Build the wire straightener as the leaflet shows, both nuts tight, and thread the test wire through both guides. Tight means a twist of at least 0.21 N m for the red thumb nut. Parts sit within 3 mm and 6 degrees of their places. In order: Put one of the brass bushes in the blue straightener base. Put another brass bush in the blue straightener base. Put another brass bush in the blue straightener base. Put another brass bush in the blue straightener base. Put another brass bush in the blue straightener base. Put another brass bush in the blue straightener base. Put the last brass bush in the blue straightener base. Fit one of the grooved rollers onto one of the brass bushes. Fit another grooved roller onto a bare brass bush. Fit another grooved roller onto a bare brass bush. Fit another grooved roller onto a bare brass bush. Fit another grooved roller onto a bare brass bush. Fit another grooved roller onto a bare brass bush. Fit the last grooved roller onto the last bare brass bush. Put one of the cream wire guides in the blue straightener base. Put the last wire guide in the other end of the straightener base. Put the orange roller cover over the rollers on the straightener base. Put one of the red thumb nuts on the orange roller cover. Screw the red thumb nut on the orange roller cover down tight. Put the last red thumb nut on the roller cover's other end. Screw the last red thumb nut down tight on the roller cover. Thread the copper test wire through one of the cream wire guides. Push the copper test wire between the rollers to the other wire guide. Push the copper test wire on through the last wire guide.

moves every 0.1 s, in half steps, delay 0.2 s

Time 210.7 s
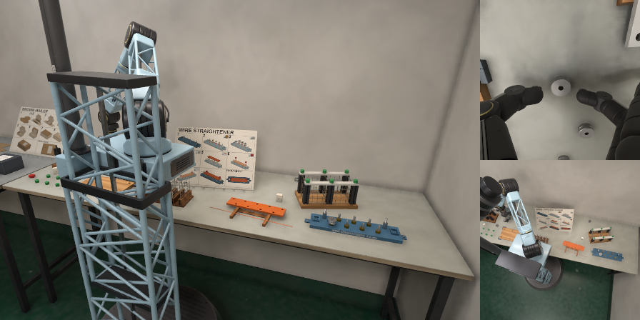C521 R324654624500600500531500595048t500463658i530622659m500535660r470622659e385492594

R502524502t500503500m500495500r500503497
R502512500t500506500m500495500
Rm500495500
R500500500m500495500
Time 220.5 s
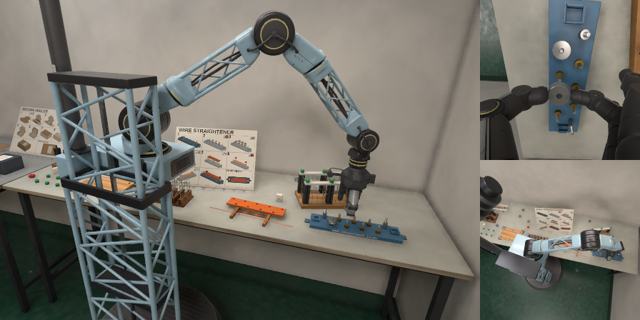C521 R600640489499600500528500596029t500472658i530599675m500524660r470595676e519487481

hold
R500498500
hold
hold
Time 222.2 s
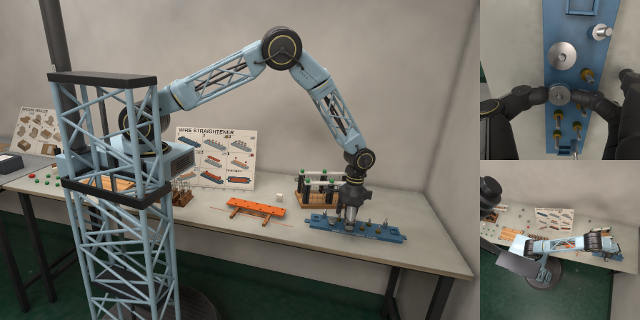C521 R600654489500600500528500596029t500472658i530597675m500524660r470595676e525497481

R500498502i500501500
Rt500499500
R500496500t500499500m500501500
R498492500t500497500m500503500
R498472500t500492500i500508495m500508499r500510495
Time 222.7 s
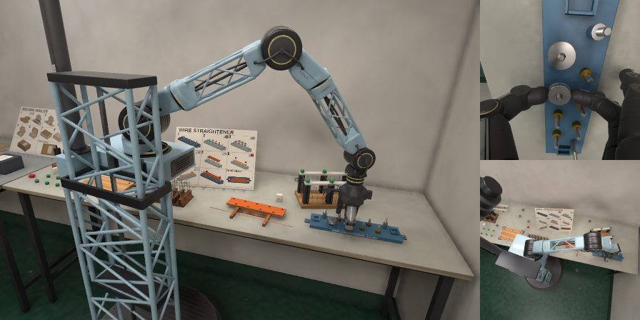C521 R601654489500600500528500596032t500470658i530599675m500526660r470595676e525497481

R498448502i500514491m500509500r500517491
R494420502t500495500i500519487m500506500r500521487
R488402505t500498500i500516489r500517487
R481394511i500512491r500512490
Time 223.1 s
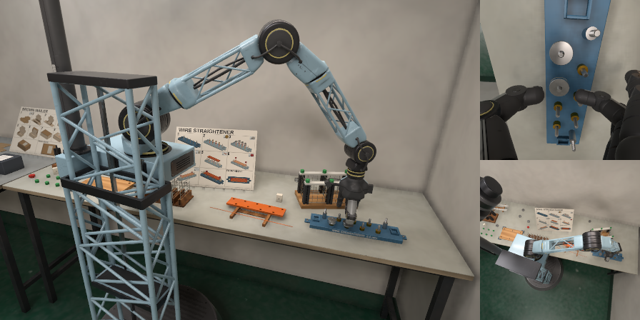C521 R600643490500600500528500596047t500464658i530612667m500534660r470611668e521490481

R471396516i500506495
R461400523i500503497r500504496
R452404527r500502498
R442412534i500503497r500502499
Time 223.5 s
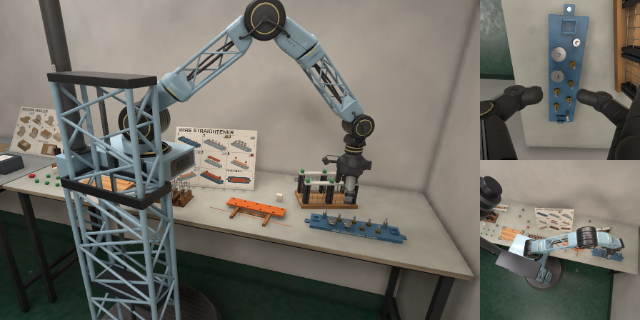C521 R594621493501600500528500596048t500463658i530622659m500535660r470623658e509473483

R434420538i500505496
R426428541
R421436545i500502498
R417446547
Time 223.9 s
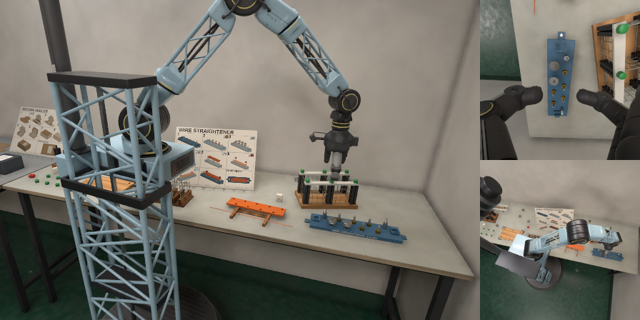C521 R582605499501600500528500596048t500463658i530624658m500535660r470625657e497462486

R413454550
R409460552
R407466554
R407472554
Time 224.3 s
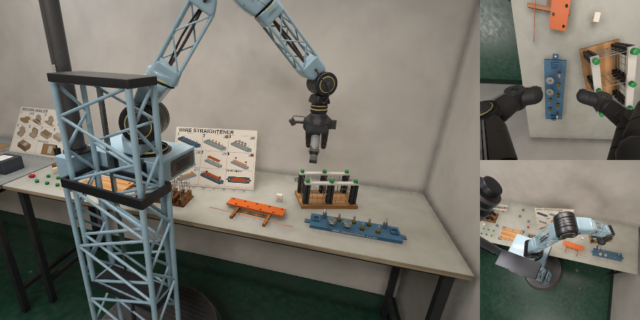C521 R561593511501600500528500596048t500463658i530625657m500535660r470625657e475447492

R405478554
R405482554
R405484554
R403486556
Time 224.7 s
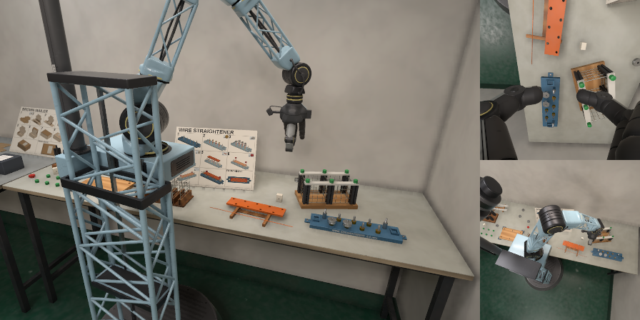C521 R541587522501600500528500596048t500463658i530625657m500535660r470625657e459440496

R403490556
R403492554
R403496554
R403498554
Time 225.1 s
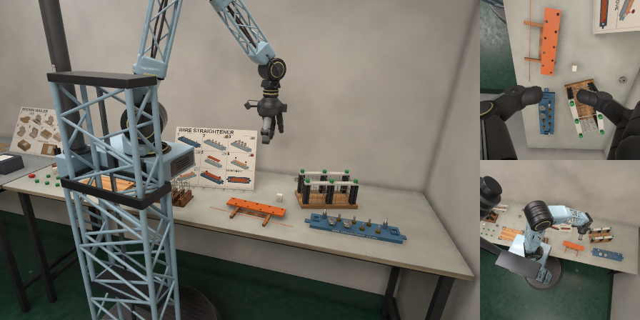C521 R522585533501600500528500596048t500463658i530625657m500535660r470625657e447436498

R403498556
R403498556
R411500550
R446500530
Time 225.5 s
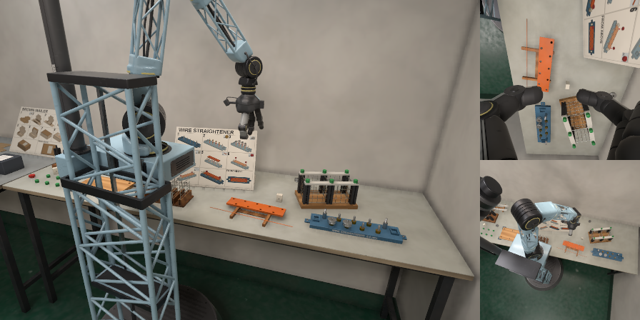C521 R498584546501600499528500596048t500463658i530625657m500535660r470625657e431433500

R483500511
hold
hold
R459500525
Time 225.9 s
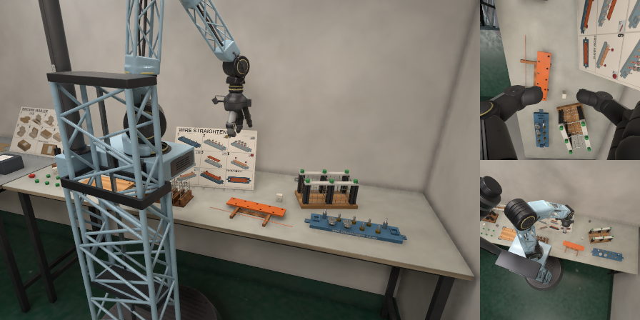C521 R491584550500600500528500596048t500463658i530625657m500535660r470625657e428433500

R419500547
R399500555
R401500554
R405500554502500502500
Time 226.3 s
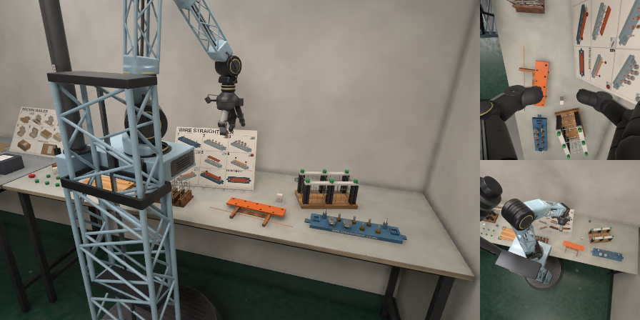C521 R477585558501600499528501596048t500463658i530625657m500535660r470625657e422432499

R403500554
R401500554
R403500556
R403500556
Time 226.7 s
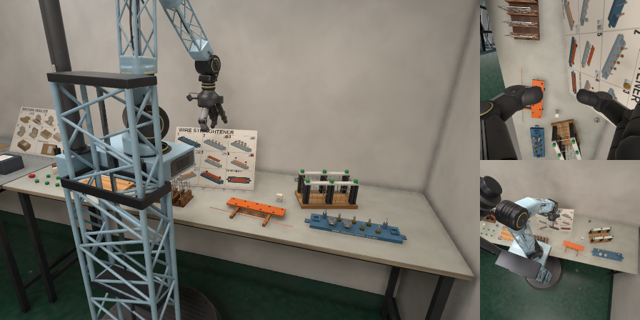C521 R456585569501600499528500596048t500463658i530625657m500535660r470625657e417432499

R401500556
R401500554502502502500
R403500556502504504500
R403500556502506504500
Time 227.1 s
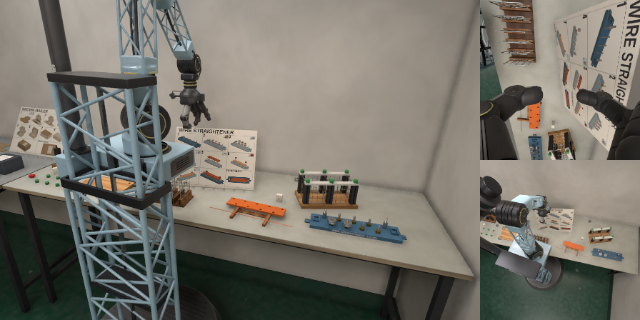C521 R435584581501600500529500596048t500463658i530625657m500535660r470625657e418432502

R401500556500508502500e539508544
R401500554500508502500
R402500558502508504500
R403504556502508502500
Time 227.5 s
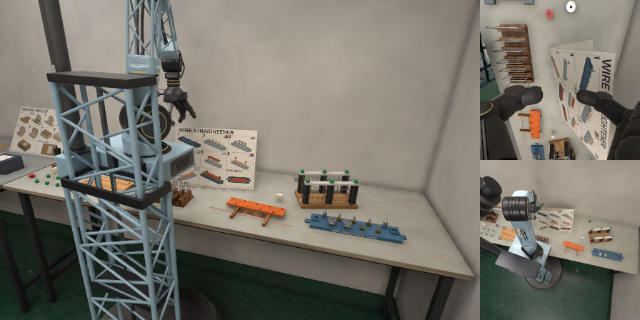C521 R414584592501600499534500594048t500463658i530625657m500535660r470625657e425434511

R407510552500508502500
R413522548500506502500
R421534545502506502500
R434554536502508502500
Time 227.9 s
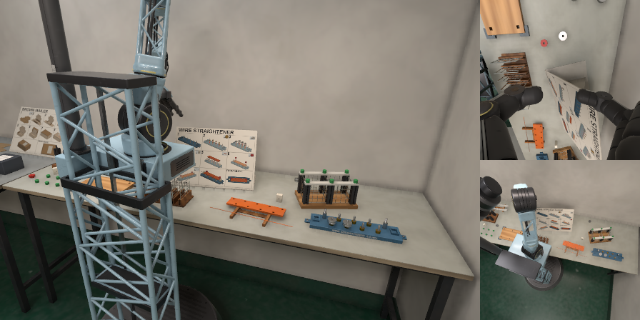C521 R394587604501600499540500592048t500463658i530625657m500535660r470625657e430438528

R452578527502508502500
R473598516502508502500e498544596
R488608507502508502500e494546591
R500610500502508502500e483548583
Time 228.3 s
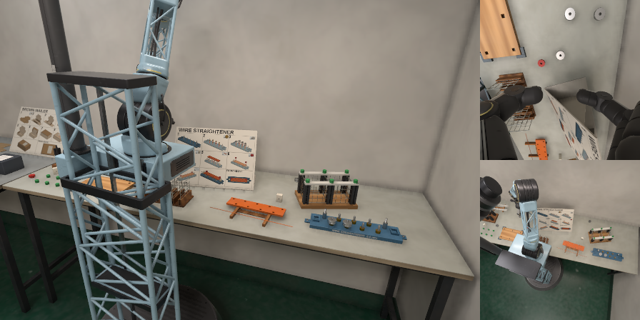C521 R383603610501600499545501589048t500463658i530625657m500535660r470625657e430447550

R502610498502508500500e473548578
R502610500502508500500e465552576
R504610500502508500500e455554575
R504606498502508500500e446556570
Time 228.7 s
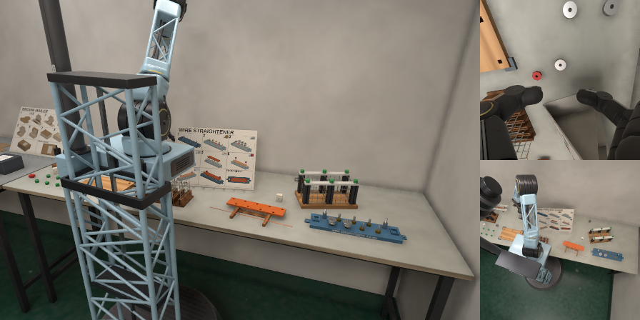C521 R382627610500600499551501586048t500463658i530625657m500535660r470625657e425459569

R504604498502506500500e438558564
R504588498504504500500e439552552
R502564500e450538537
R504536500e465522518
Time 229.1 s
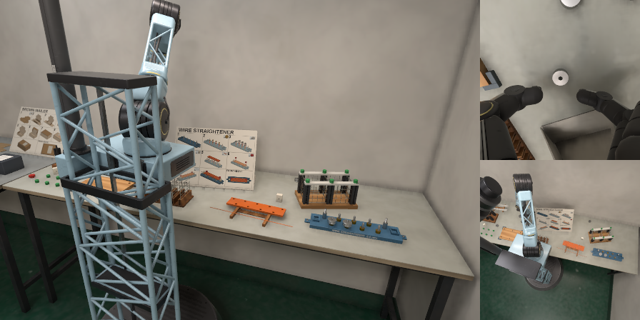C521 R383647610500600499554501584048t500463658i530625657m500535660r470625657e417469581

R504514500e480508505
Re490500499
hold
R500500500500500500500
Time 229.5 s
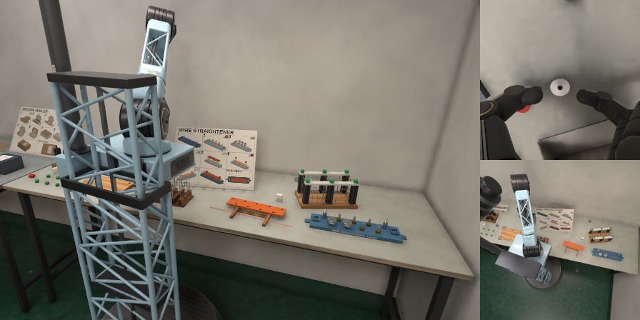C521 R383654610500600500555500584048t500463658i530625657m500535660r470625657e410475586

hold
R500502500t500502500m500498500
R500516502t500505500m500495500
R500528502m500495500
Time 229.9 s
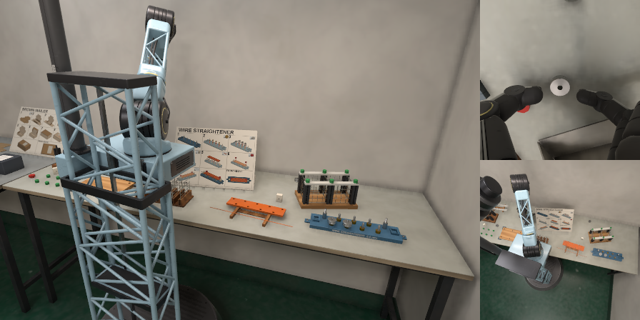C521 R383654610500600500555500584048t500463658i530625657m500534660r470625657e410475586

R500528502t500503500m500495500
R500522500t500505500m500495500
Rt500505500m500495500
Rt500505500m500495500
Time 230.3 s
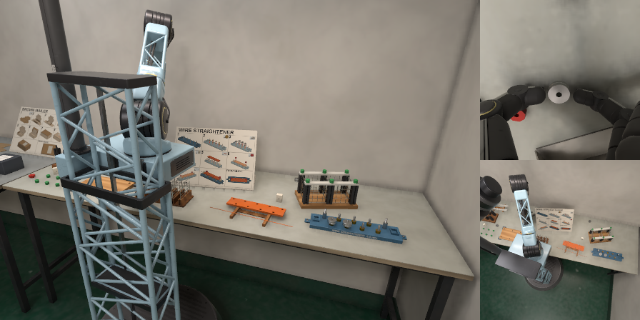C521 R383660611500600500555500584037t500468658i530625657m500528660r470625657e406480590

R500500500m500495500
Rt500499499m500499499
Rt500500499i500497503m500496498r500498502
Rt500502498i500493506m500494497r500494505
Rt500504498i500493506m500493497r500492507
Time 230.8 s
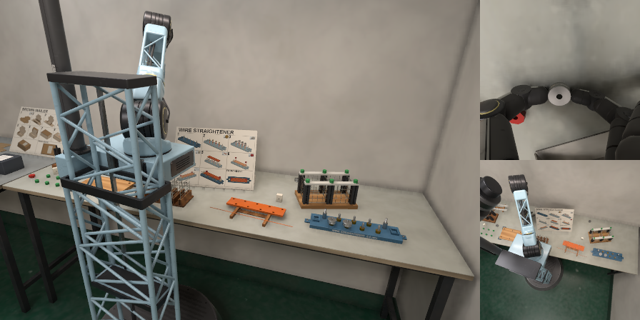C521 R383660611500600500555500584031t500471658i530624657m500525660r470625657e405480590

Rt500505499i500492506m500492498r500492506
Rt500505499i500492506r500492506
R498496498i500492506r500492506
R498486498i500492506m500492497r500492506
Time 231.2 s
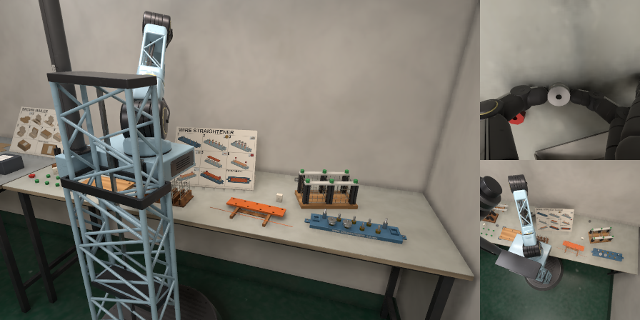C521 R383660611500600501555499584029t500471657i530618663m500523660r470618663e405479589

R500476500t500505498i500492505r500492505
R502482500i500492505r500492505
Ri500493504r500493504
Ri500492504r500492504
